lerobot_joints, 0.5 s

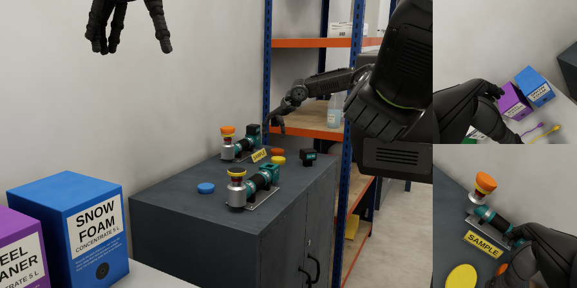R joints 104 86 -119 94 72 -41 30, 498 -516 1011, 0 1 -100, 97 -22 0, 69, tips 12 -2 104, 20 80 105, 5 80 105, -8 34 56, -18 33 50. L joints 30 128 -7 106 125 -69 9, 376 421 1362, 0 0 -100, -100 0 0, 81, tips 13 10 103, 18 -89 104, 3 -90 105, -11 -90 102, -24 -88 86. Torso joints 809. Base. Camera 34 833 1369, 45 -85 -27, -88 -47 -1
{"right_j1.pos": 103.8, "right_j2.pos": 86.4, "right_j3.pos": -119.1, "right_j4.pos": 93.8, "right_j5.pos": 72.3, "right_j6.pos": -40.7, "right_j7.pos": 30.2, "right_grip.pos": 85, "right_thumb_x.pos": 12.3, "right_thumb_y.pos": -1.6, "right_thumb_z.pos": 104.4, "right_index_x.pos": 20.3, "right_index_y.pos": 79.7, "right_index_z.pos": 105.5, "right_middle_x.pos": 5.1, "right_middle_y.pos": 79.7, "right_middle_z.pos": 105.4, "right_ring_x.pos": -8.3, "right_ring_y.pos": 33.6, "right_ring_z.pos": 55.5, "right_little_x.pos": -17.8, "right_little_y.pos": 32.7, "right_little_z.pos": 50.0, "left_j1.pos": 30.3, "left_j2.pos": 127.9, "left_j3.pos": -6.5, "left_j4.pos": 105.7, "left_j5.pos": 124.9, "left_j6.pos": -68.7, "left_j7.pos": 9.1, "left_grip.pos": 100, "left_thumb_x.pos": 12.7, "left_thumb_y.pos": 10.4, "left_thumb_z.pos": 103.3, "left_index_x.pos": 17.7, "left_index_y.pos": -89.1, "left_index_z.pos": 104.2, "left_middle_x.pos": 3.4, "left_middle_y.pos": -89.6, "left_middle_z.pos": 105.2, "left_ring_x.pos": -10.5, "left_ring_y.pos": -90.1, "left_ring_z.pos": 102.1, "left_little_x.pos": -23.6, "left_little_y.pos": -87.9, "left_little_z.pos": 85.7, "t1.pos": 808.6, "forward.pos": 0.0, "left.pos": 0.0, "turn_left.pos": 0.0}

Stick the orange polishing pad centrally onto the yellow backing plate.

{"right_j1.pos": 91.9, "right_j2.pos": 78.6, "right_j3.pos": -119.3, "right_j4.pos": 69.2, "right_j5.pos": 99.6, "right_j6.pos": -27.6, "right_j7.pos": 1.8, "right_grip.pos": 86, "right_thumb_x.pos": 12.3, "right_thumb_y.pos": -2.1, "right_thumb_z.pos": 104.4, "right_index_x.pos": 20.3, "right_index_y.pos": 80.1, "right_index_z.pos": 105.4, "right_middle_x.pos": 5.3, "right_middle_y.pos": 80.4, "right_middle_z.pos": 105.4, "right_ring_x.pos": -8.4, "right_ring_y.pos": 33.6, "right_ring_z.pos": 55.6, "right_little_x.pos": -17.7, "right_little_y.pos": 32.9, "right_little_z.pos": 49.9, "left_j1.pos": 30.4, "left_j2.pos": 128.0, "left_j3.pos": -6.6, "left_j4.pos": 105.7, "left_j5.pos": 124.9, "left_j6.pos": -68.8, "left_j7.pos": 9.0, "left_grip.pos": 100, "left_thumb_x.pos": 12.7, "left_thumb_y.pos": 10.4, "left_thumb_z.pos": 103.3, "left_index_x.pos": 17.7, "left_index_y.pos": -89.1, "left_index_z.pos": 104.2, "left_middle_x.pos": 3.4, "left_middle_y.pos": -89.6, "left_middle_z.pos": 105.2, "left_ring_x.pos": -10.5, "left_ring_y.pos": -90.1, "left_ring_z.pos": 102.1, "left_little_x.pos": -23.6, "left_little_y.pos": -87.9, "left_little_z.pos": 85.7, "t1.pos": 808.7, "forward.pos": 0.2, "left.pos": -0.2, "turn_left.pos": 0.0}
